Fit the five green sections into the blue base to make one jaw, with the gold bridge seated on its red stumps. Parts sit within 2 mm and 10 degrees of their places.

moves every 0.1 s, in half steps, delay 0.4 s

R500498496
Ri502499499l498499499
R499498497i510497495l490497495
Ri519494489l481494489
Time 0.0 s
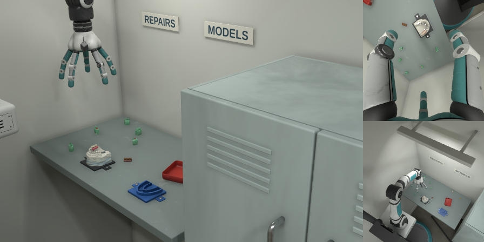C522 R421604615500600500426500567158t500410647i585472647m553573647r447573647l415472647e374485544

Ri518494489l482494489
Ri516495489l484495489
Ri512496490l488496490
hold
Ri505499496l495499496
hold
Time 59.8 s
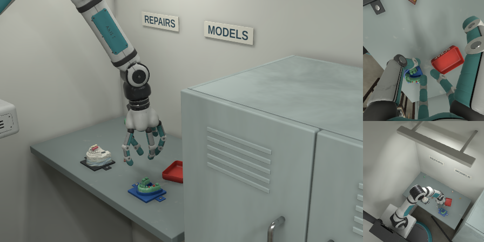C522 R471652569509600502590493458033t500476647i605466633m514520646r486520647l438480648e414504542

R467498625498426496500
R465498624498426496500
R466498623499426497500
R466500623498426496500
R468500624498426496500
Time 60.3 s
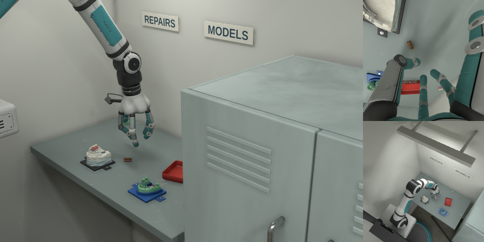C522 R461652603509599505596490527033t500476647i611464630m514520646r486520647l444482647e409508559

R468498624499426494500
R466498623499426494500
R466498623499426494500
R467500621499428494500
R471506611500434493500
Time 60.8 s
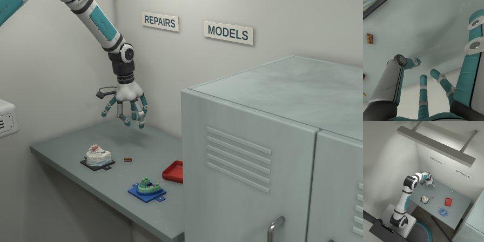C522 R452652638508599507555489583033t500476647i612464629m514520646r486520647l444482647e403516575

R474514595500442493500
R483518562500460496500
R493518531501480498500
R496510510503492499500
hold
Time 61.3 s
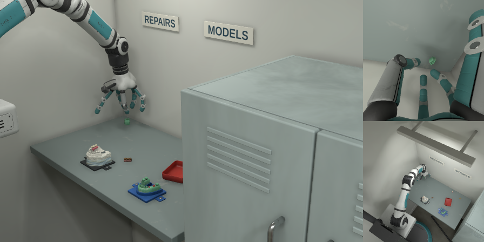C522 R444653671508599510493490599033t500476647i612464629m514520646r486520647l444482647e398532589

R500496496500500500500
hold
hold
hold
hold
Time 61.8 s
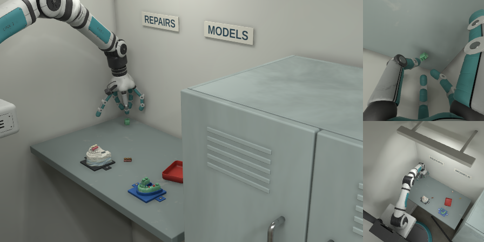C522 R441657678508599512478490597033t500476647i612464629m514520646r486520647l444482647e397540593

hold
R500498496
R501498494
hold
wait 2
R498500499
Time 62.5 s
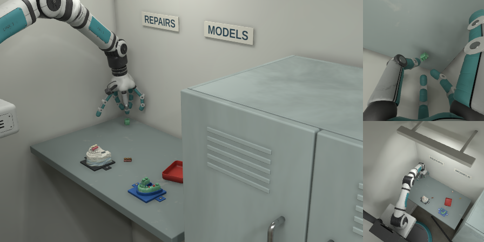C522 R442657677508599511478491597033t500476647i612464629m514520646r486520647l444482647e397540593

R498504499
R499514497502500501500
R499524497
R500530496
R499532497
R499532497
R499526497
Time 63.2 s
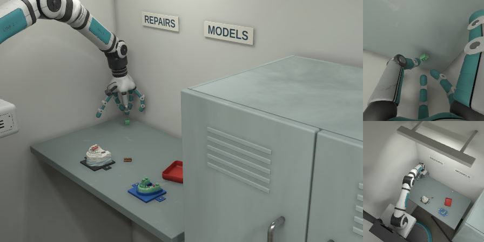C522 R442658677508599512478490597033t500476647i612464629m514520646r486520647l444482647e397541593

R499516497
R499508497
hold
hold
hold
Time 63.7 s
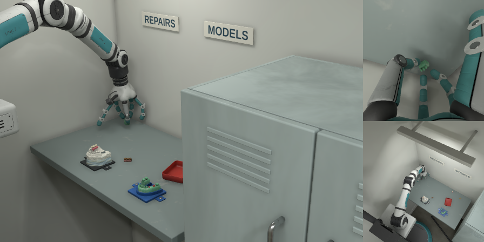C522 R442667677507599512478490597033t500476647i612464629m514520646r486520647l444482647e398547595

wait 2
Rt500505501m498497500r502497500
hold
Rt500505501m498497500r502497500
Rt500506500m498497500r502497500
Rt500507499m498497500r502497500
Rt500506499m498497500r502497500
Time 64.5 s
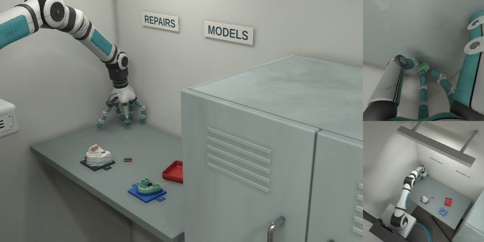C522 R442668677507599512478490597028t500479648i612464629m513518646r487518647l444482647e398548595

Rt500504499m498497500r503496500
Rm498497500r503496499
Rm497496499r504495498
Rt500502499r504494497
Rt500503498m497496499
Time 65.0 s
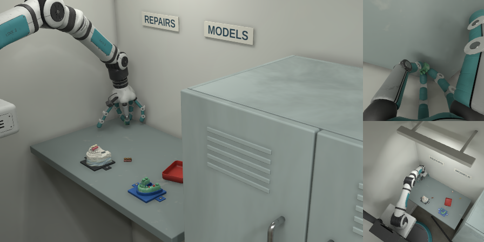C522 R442668677507599512478490597016t500487647i612464629m511515647r489514647l444482647e398548595

Rt500504498m498496499
Rt500505497m498496499
R500490496t500506497
R501478494t500507497
R504456482500498500500
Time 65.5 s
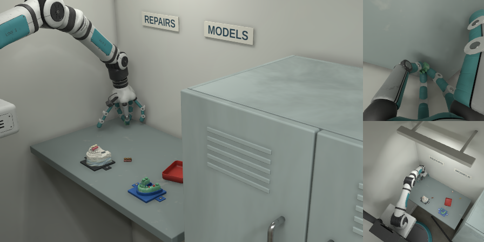C522 R442668677507599512478490597013t500486647i612464629m509512647r491511646l444482647e398548595

R507438462500492500500
R515432427498484499500
R521440395497478501500
R524462374497472501500
R526482368497470501500
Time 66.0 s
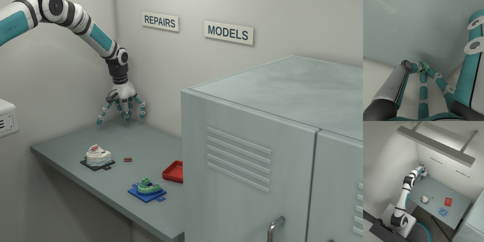C522 R442662675507599512477490597012t500487647i612464629m509512647r492512646l444482647e398544594

R527494366497470501500
R527498366497470501500
R525500365497470501500
R527498366497470501500
R527498366497470501500
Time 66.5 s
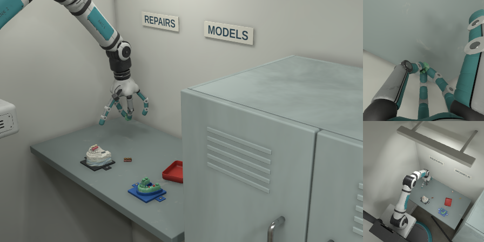C522 R449652641504599512452491587012t500487647i612464629m509512647r492512646l444482647e402517576

R527498366497470501500
R527498366498470499500
R527498366498468499500
R524500367497468501500
R524500367497470501500
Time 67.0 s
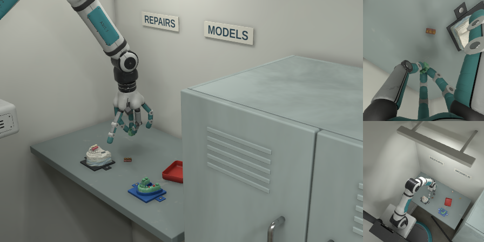C522 R455652609501599511432492573012t500487647i612464629m509512647r492512646l444482647e407509563

R524500367498470499500
R526502368500470500500
R524516378500472500500
R521532395499474502500
R514532429497482501500
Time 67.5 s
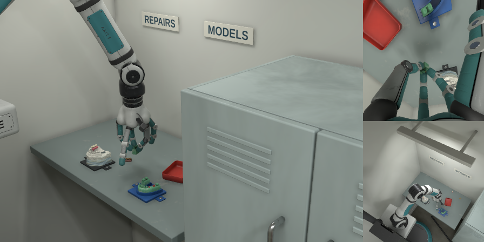C522 R463652569498599511413493548012t500487647i612464629m509512647r492512646l444482647e414503542

R507524462498492499500
R500512486
hold
hold
hold
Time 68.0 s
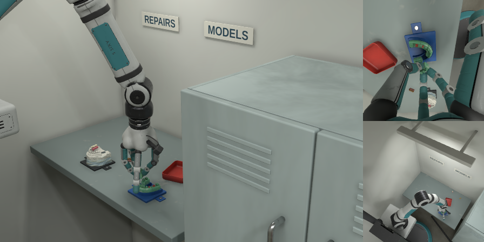C522 R468658546495599510405492531012t500487647i612464629m509512647r492512646l444482647e421507531

hold
R500498500500498500500
hold
R499500502496500500500
R499502502493502500500
R499508502494502501500
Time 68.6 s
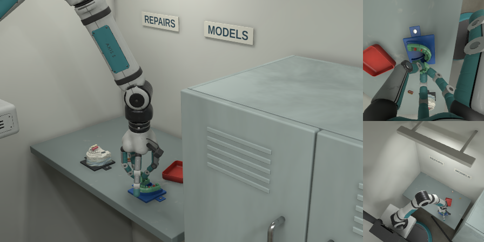C522 R468659545495599510405492531012t500487647i612464629m509512647r492512646l444482647e422508530

R498514499
R498518499
R498520499
R498518499
R498516499
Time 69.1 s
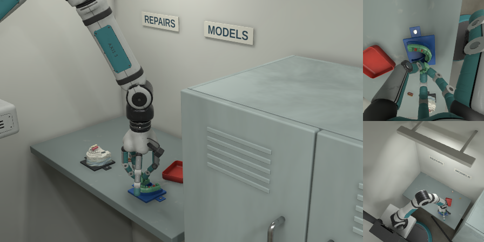C522 R468661546494600506405493531012t500487647i612464629m509512647r492512646l444482647e423509532

R498510499
R498504499
hold
hold
hold
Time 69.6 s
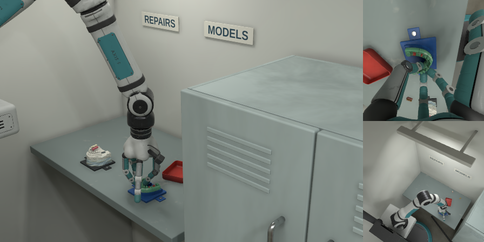C522 R468666546494600506405493531012t500487647i612464629m509512647r492512646l444482647e426513532

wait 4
R497500501
R496500502
hold
hold
Rt500495500m502503500r498503500
hold
Rt500495500
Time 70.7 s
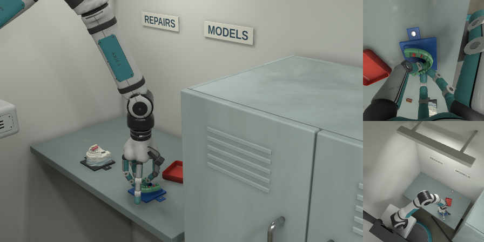C522 R468666546495600506405493531012t500487647i612464629m509512647r492512646l444482647e426513533

Rt500494500m502503500r498503500
Rt500494500m502503500r498503500
Rt500494499m502503500r498503500
Rm502503500r497503500
Rt500498500m502503500r497504501
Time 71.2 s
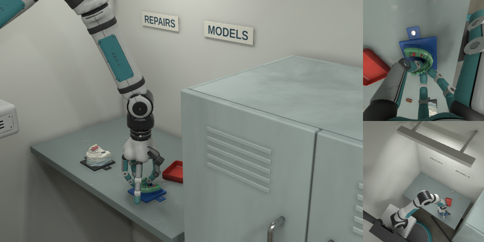C522 R467666546494600506405493531018t500483647i612464629m511514647r490514646l444482647e426513533

hold
hold
R498492499r499501500
R498484499
R498472499
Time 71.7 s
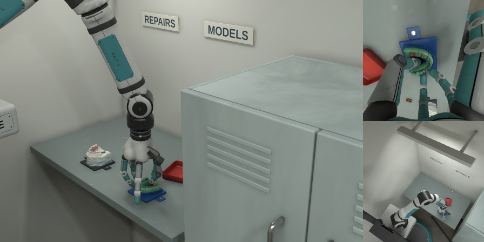C522 R467666546494600506405493531030t500476646i612464629m513518647r487518646l444482647e426513533

R498464499
R498468499
R501480498
R501490498
hold
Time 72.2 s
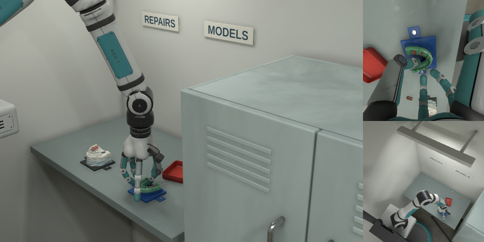C522 R468662546495600506405493531033t500475647i612464629m514520647r486520647l444482647e423509532

hold
hold
hold
Rt500502500i495502504m499499500r501498500l508503500
Ri492503506
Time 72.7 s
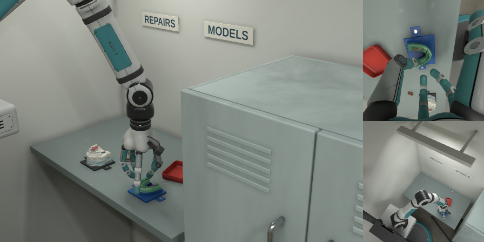C522 R468659546495600506405493531033t500475647i612464629m514520647r486520647l444482647e422508532

Ri492503506l508503500
Ri492503506l507502500
Ri492503505l507502500
Ri492503505
Ri492503505
Ri491503505
Ri491502504
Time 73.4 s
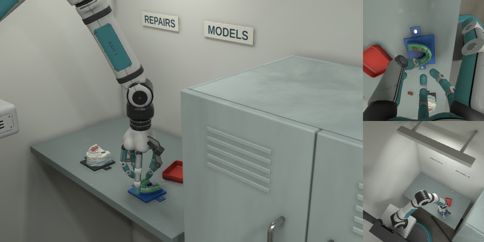C522 R468659546494600506405493531029t500477647i602467636m513519647r487518647l453485647e422508532

Ri491502504
Ri491503504
Ri491503503
R497498501i491503503
R501490510496500495500i491503503
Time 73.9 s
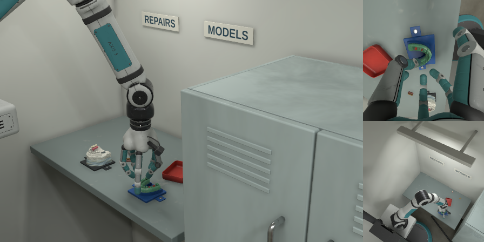C522 R468659546494600506405493531029t500477647i590471643m513519647r487518647l457486647e422508532

R504478519493500493500i491503502
R505456522491500492500i491503502
R503442518493500493500i491503502
R499450509i491503502
R499468502i491503501
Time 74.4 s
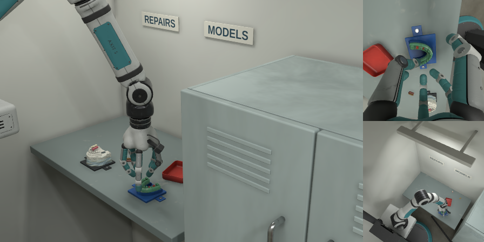C522 R469657548497600503405496531029t500477647i576475648m513519647r487518647l457486647e420506534

R500486500i491503501
Ri491503501
Ri491503500
Ri492503500
hold
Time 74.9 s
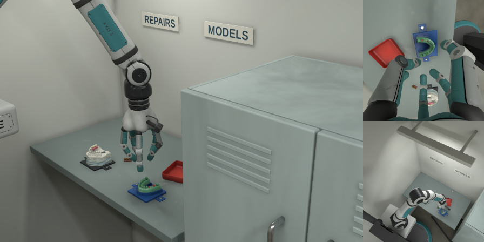C522 R469646551500600500405500532029t500477647i564479650m513519647r487518647l457486647e413500534

Ri495502499
hold
Ri497501499
Ri497501499
R497498501i497501499 B500499500
R494498501i497501499 B500498500
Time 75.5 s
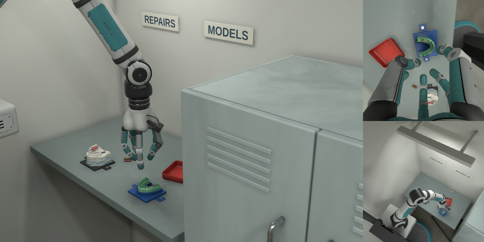C522 R469647551500600500405500532029t500477647i550484650m513519647r487518647l457486647e413500534

R492498505i497501499 B500496500
R490498508i497501499 B499494500
R489498510i497501499 B499492500
R485498512i497501499 B499490500
R484500514i497501499 B499489500
R483500516 B499488500
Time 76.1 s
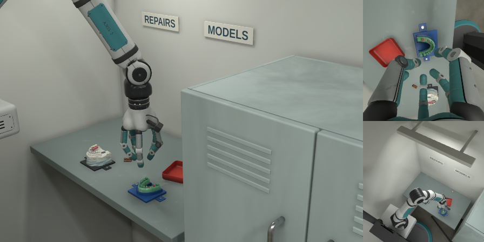C522 R469646551500600500405500532029t500477647i547485649m513519647r487518647l457486647e413500534

R479498518i499500499 B499487500
R478498520 B499486500
R478498520 B499485500
R477498521 B499484500
R477498521 B499484500
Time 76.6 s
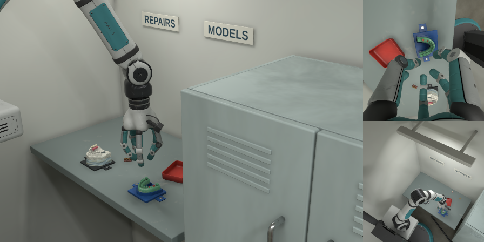C522 R469646551500600500405500532029t500477647i543486647m513519647r487518647l457486647e416499532

R477500521 B499484500
R476500523 B499484500
R476498523 B498484501
R477498521 B498484501
R478498520 B499485500
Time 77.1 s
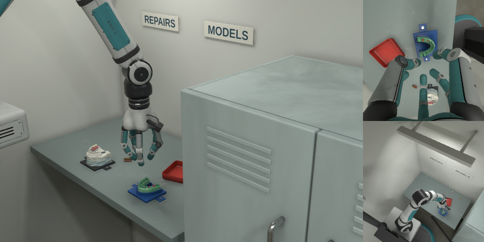C522 R469646551500600500405500532029t500477647i543486647m513519647r487518647l457486647e418498529

R479498518 B499485500
R481498519 B499486500
R481498516 B499488500
R484498514 B499489500
R487498513 B499490500
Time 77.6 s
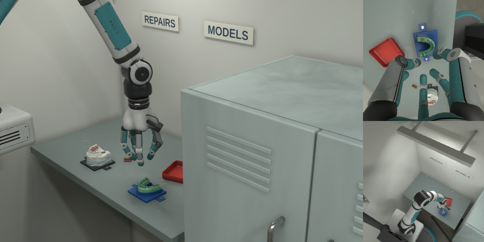C522 R469646551500600500405500531029t500477647i543486647m513519647r487518647l457486647e422497526

R488498511 B499492500
R490500508 B500494500
R491500506 B500495500
R493498503
B500499500
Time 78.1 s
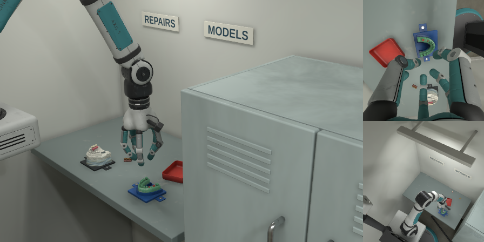C522 R469646551500600500405500531029t500477647i543486647m513519647r487518647l457486647e424497524

hold
hold
hold
R509498501500504500500
R522498507500510500500
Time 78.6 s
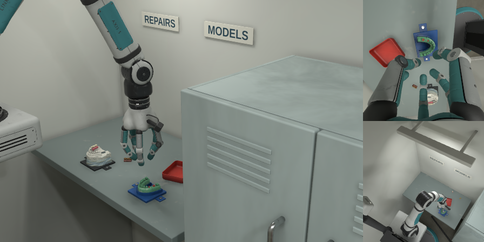C522 R469646551500600500405500531029t500477647i543486647m513519647r487518647l457486647e424496523

R553498517500522500500
R585498527500536500500
R610500536500546500500
R622500538500550500500
R624502540501552498500
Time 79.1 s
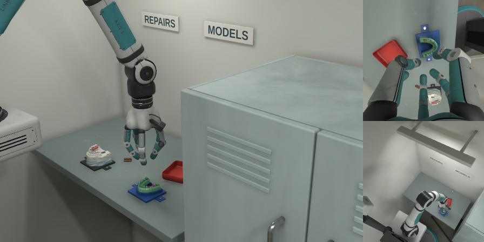C522 R473646552500600500407500537029t500477647i543486647m513519647r487518647l457486647e425497523

R622506538501552498500
R620524537501550498500
R616542537501548498500
R603552536501544498500
R590552530501538498500
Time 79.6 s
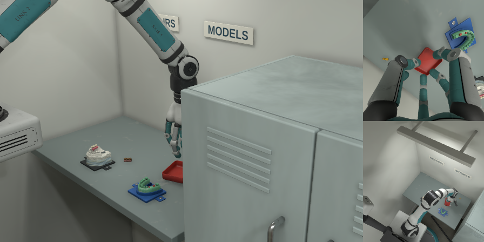C522 R507647564499600500436500576029t500477647i543486647m513519647r487518647l457486647e442514529

R571546523501530498500
R545532514501518498500
R522516507499510497500
R506504501
R499500502501500498500
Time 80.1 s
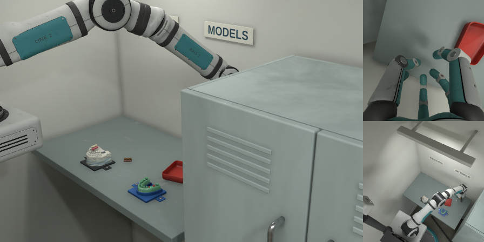C522 R532659572499600500467500594029t500477647i543486647m513519647r487518647l457486647e454539533

hold
R498498499
hold
hold
R497500501
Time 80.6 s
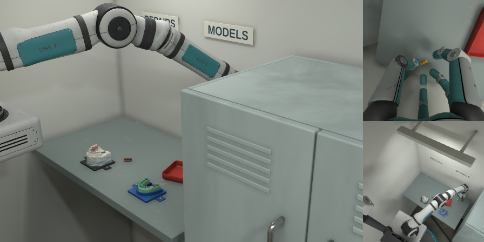C522 R536663574500600500473500596029t500477647i543486647m513519647r487518647l457486647e457549534

R496506502501500498500
R497514501
R498522499
R498526499
R498526499
R497518498
R497510498
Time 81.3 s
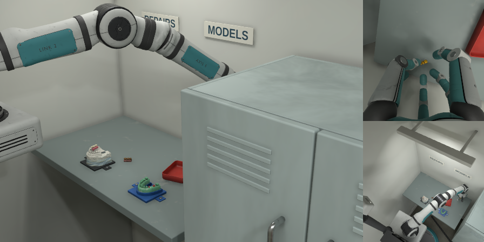C522 R536665574500600500473500596029t500477647i543486647m513519647r487518647l457486647e457550534

R498502499
hold
Rm500500499
Rm500499499
hold
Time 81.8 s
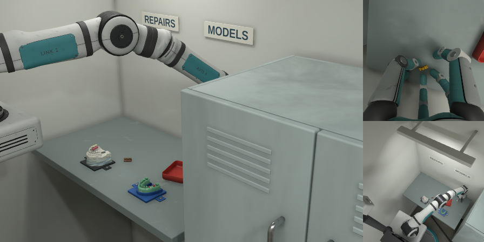C522 R536671574500600500473500596029t500477647i543486647m513519647r487518647l457486647e458554535

Rt500501499
hold
hold
Rt500506500m497497500r503497500
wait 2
Rt500506500m498497500r502497500
Rm498497500r502497500
Rm498497500r502497500
Rm498497500r502497500
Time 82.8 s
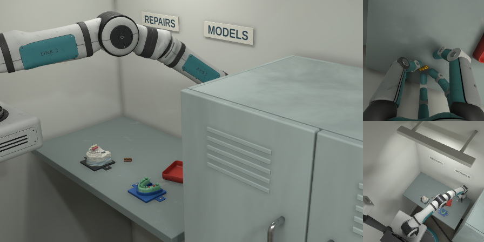C522 R536671574500600500473500596021t500483646i543486647m511516646r489516647l457486647e458555535

Rm498497500r502497500
Rm498497500r502497500
Rm498497500r502497500
Rm497497499r502497499
Rm497496498r502497499
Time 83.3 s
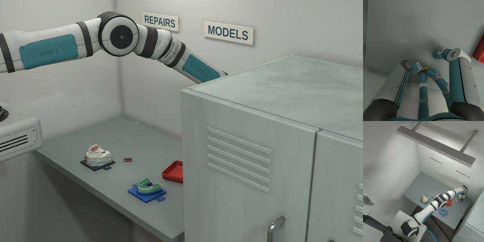C522 R536671574500600500473500596012t500488646i543486647m509512647r491512647l457486647e458555535

Rm496495498r503496498
R498498496r504496498
R491498492m496496498r505495497
R483500485
R472500473499500502500r504497498
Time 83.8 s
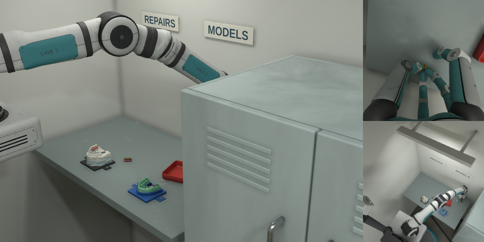C522 R536671574500600500473500596006t500488646i543486647m507508646r493508647l457486647e458555535

R466498467t500501500r504498498
R469498474
R480500483t500502500
R491500492t500503500
hold
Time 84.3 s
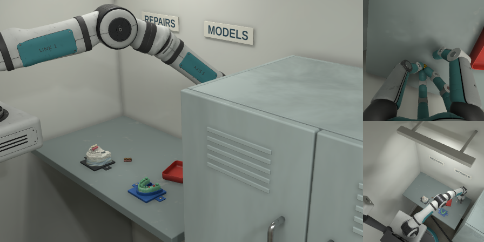C522 R532671570500600500473500596003t500487647i543486646m506505646r493505646l457486647e458550534

Rt500502499
Rt500501498
Rt500496499m500504500r500504500
Rt500496499m501504500r499504500
Rt500496499r499504501
